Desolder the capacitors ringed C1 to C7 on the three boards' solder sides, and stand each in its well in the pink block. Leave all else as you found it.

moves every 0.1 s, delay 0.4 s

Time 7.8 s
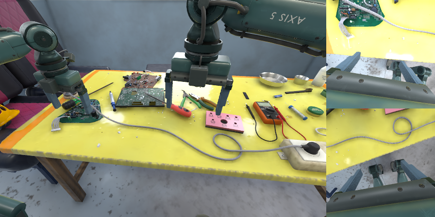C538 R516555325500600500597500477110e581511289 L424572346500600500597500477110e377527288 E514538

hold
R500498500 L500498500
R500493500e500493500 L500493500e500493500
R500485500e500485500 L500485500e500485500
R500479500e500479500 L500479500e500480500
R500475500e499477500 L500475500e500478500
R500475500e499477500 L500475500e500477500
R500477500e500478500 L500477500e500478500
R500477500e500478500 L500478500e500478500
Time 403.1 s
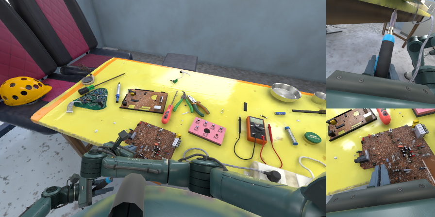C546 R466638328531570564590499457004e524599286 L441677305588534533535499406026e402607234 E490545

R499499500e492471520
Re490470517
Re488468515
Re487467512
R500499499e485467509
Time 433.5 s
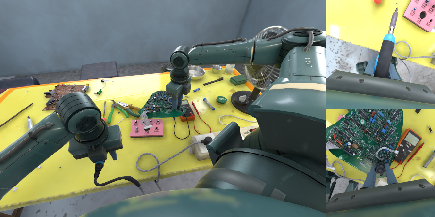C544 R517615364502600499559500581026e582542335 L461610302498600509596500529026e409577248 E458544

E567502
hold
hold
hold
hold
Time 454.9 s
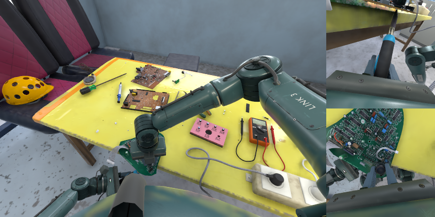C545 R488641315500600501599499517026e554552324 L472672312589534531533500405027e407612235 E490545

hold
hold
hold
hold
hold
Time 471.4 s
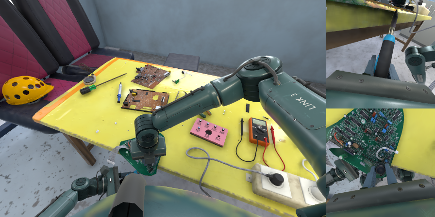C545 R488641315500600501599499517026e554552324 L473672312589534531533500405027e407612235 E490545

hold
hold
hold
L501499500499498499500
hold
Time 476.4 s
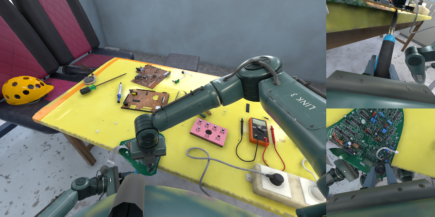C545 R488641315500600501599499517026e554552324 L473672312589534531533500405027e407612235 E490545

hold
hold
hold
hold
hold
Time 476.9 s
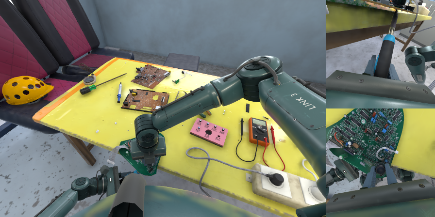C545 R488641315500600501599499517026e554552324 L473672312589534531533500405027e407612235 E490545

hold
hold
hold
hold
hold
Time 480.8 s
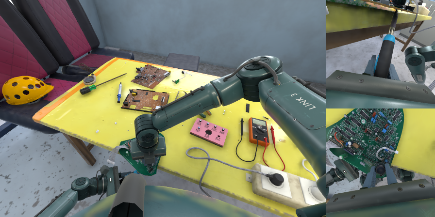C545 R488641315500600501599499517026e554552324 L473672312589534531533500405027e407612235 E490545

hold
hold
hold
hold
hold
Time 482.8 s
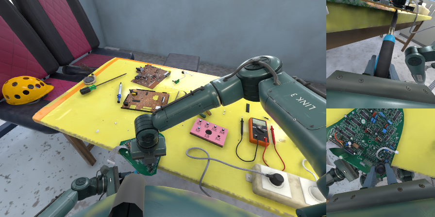C545 R488641315500600501599499517026e554552324 L473672312589534531533500405027e407612235 E490545

hold
hold
hold
hold
hold
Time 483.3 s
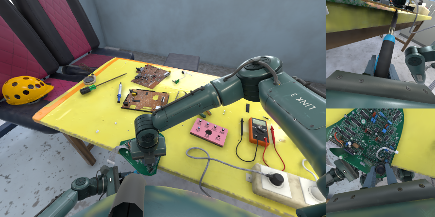C545 R488641315500600501599499517026e554552324 L473672312589534531533500405027e407612235 E490545

hold
hold
hold
hold
hold
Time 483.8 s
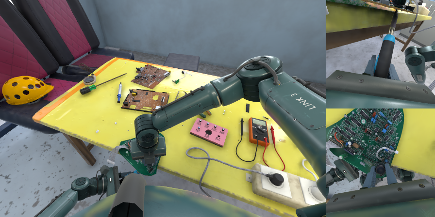C545 R488641315500600501599499517026e554552324 L473672312589534531533500405027e407612235 E490545

hold
hold
hold
hold
hold
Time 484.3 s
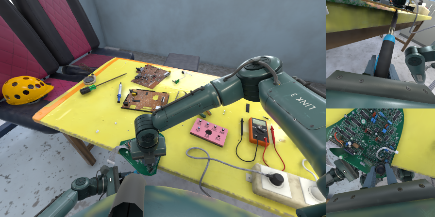C545 R488641315500600501599499517026e554552324 L473672312589534531533500405027e407612235 E490545

hold
hold
hold
hold
hold
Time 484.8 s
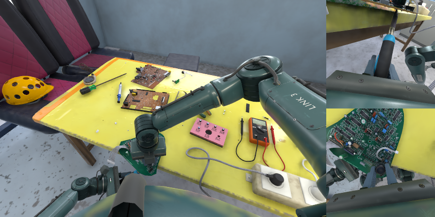C545 R488641315500600501599499517026e554552324 L473672312589534531533500405027e407612235 E490545

hold
hold
hold
hold
hold
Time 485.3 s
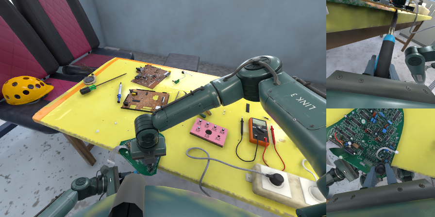C545 R488641315500600501599499517026e554552324 L473672312589534531533500405027e407612235 E490545

hold
hold
hold
hold
hold
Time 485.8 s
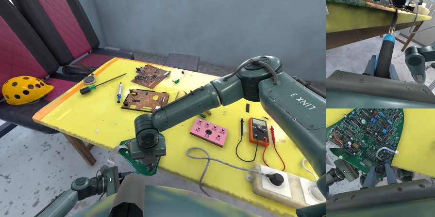C545 R488641315500600501599499517026e554552324 L473672312589534531533500405027e407612235 E490545

hold
hold
hold
hold
hold
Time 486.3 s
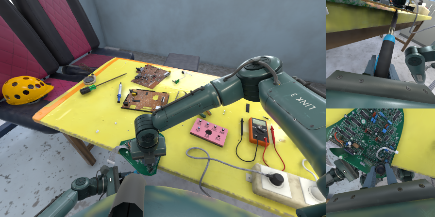C545 R488641315500600501599499517026e554552324 L473672312589534531533500405027e407612235 E490545

hold
hold
hold
hold
hold
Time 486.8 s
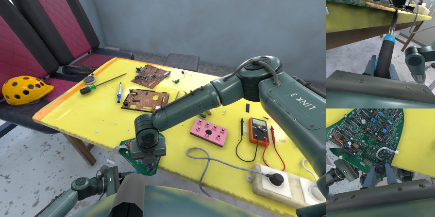C545 R488641315500600501599499517026e554552324 L473672312589534531533500405027e407612235 E490545

hold
hold
hold
hold
hold
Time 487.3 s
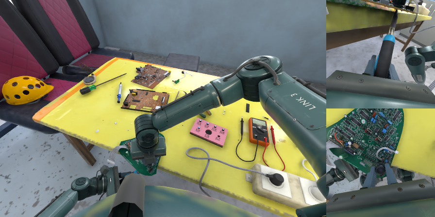C545 R488641315500600501599499517026e554552324 L473672312589534531533500405027e407612235 E490545

hold
hold
hold
hold
hold
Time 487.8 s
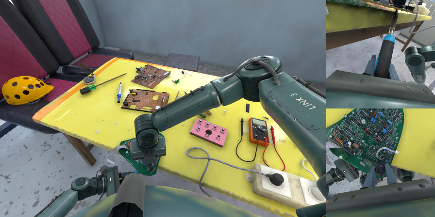C545 R488641315500600501599499517026e554552324 L473672312589534531533500405027e407612235 E490545

hold
hold
hold
hold
hold
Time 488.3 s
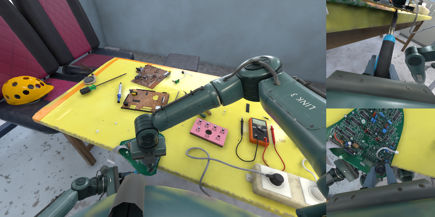C545 R488641315500600501599499517026e554552324 L473672312589534531533500405027e407612235 E490545

hold
hold
hold
hold
hold
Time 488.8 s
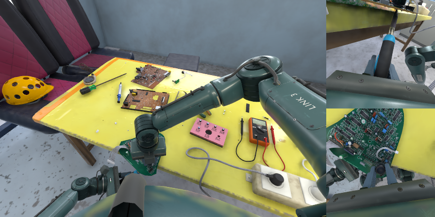C545 R488641315500600501599499517026e554552324 L473672312589534531533500405027e407612235 E490545

hold
hold
hold
hold
hold
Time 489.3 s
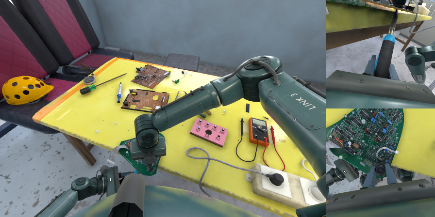C545 R488641315500600501599499517026e554552324 L473672312589534531533500405027e407612235 E490545

hold
hold
hold
hold
hold
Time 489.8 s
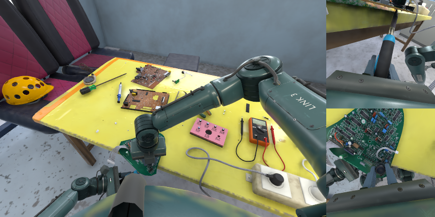C545 R488641315500600501599499517026e554552324 L473672312589534531533500405027e407612235 E490545

hold
hold
hold
hold
hold
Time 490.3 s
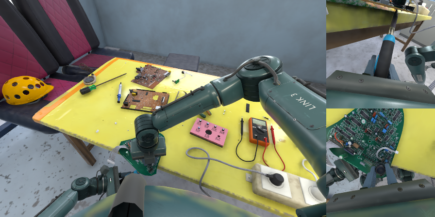C545 R488641315500600501599499517026e554552324 L473672312589534531533500405027e407612235 E490545

hold
hold
hold
hold
hold
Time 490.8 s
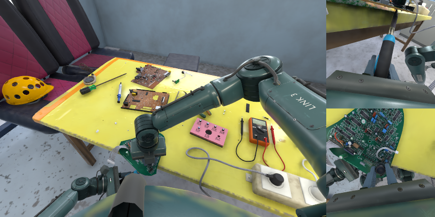C545 R488641315500600501599499517026e554552324 L473672312589534531533500405027e407612235 E490545

hold
hold
hold
hold
hold
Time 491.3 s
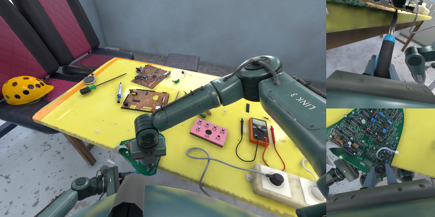C545 R488641315500600501599499517026e554552324 L473672312589534531533500405027e407612235 E490545

hold
hold
hold
hold
hold
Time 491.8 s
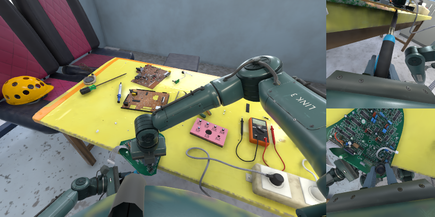C545 R488641315500600501599499517026e554552324 L473672312589534531533500405027e407612235 E490545

hold
hold
hold
hold
hold
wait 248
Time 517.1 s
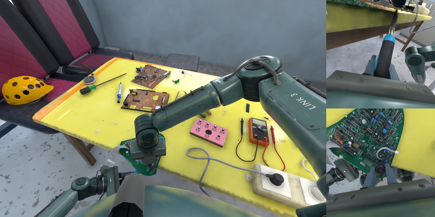C545 R488641315500600501599499517026e554552324 L473672312589534531533500405027e407612235 E490545

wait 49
R500498500 L500501500
R500496500 L500502500
hold
hold
hold
hold
hold
R500500500 L500501500
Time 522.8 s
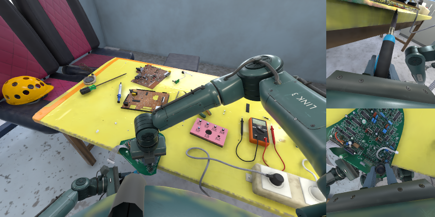C545 R488640315500600501599500517026e554551324 L473672312589534531533500405027e407612235 E490545

hold
R500501500 L499500500
R500501500
R500501500 L499500500
R500501500
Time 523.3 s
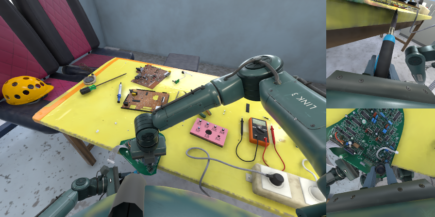C545 R488640315500600501599499517026e554551324 L472673312589534530533500405027e408612235 E490545

hold
hold
hold
hold
hold
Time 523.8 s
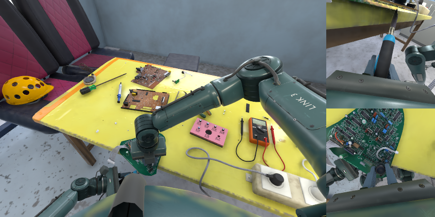C545 R488641315500600501599499517026e554552324 L472673312589534531533500405027e407612235 E490545

hold
hold
hold
L500500501
hold
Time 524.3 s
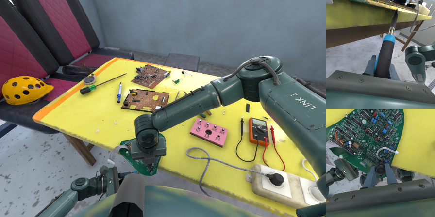C545 R488641315500600501599499517026e554552324 L472673312589534531533500405027e407612235 E490545

L500499501
hold
L500499500
hold
L500499500
